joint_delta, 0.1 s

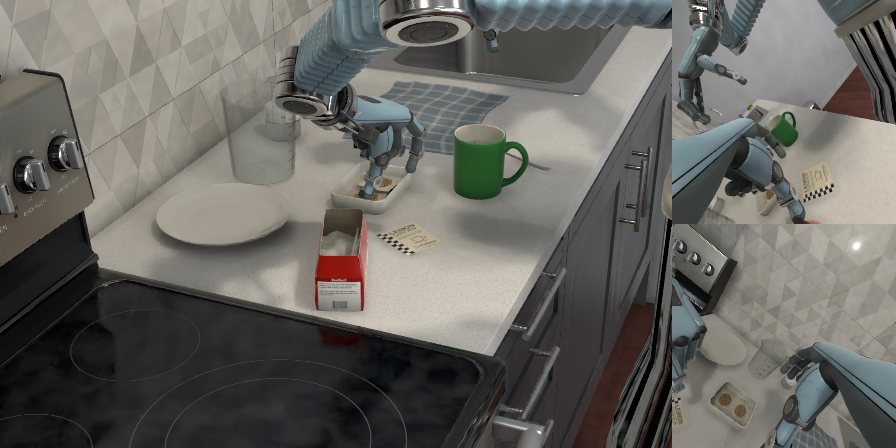R joints 57 64 -51 141 38 -92 81, 454 -127 1170, 0 0 -100, 100 0 0, 108, tips 16 23 126, 25 155 127, 7 155 127, -11 156 122, -28 156 103. L joints 86 53 -111 82 -13 47 69, 467 66 1034, 8 -2 -100, 27 96 0, 47, tips 16 -40 127, 16 -139 127, 7 -69 81, -9 -63 71, -20 -60 62. Torso joints 549. Camera -54 1335 1684, 38 -80 -47, -91 -42 -3

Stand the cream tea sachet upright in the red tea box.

L458448532480467492405501t500500501i500500500m500500500r500500500l501500500
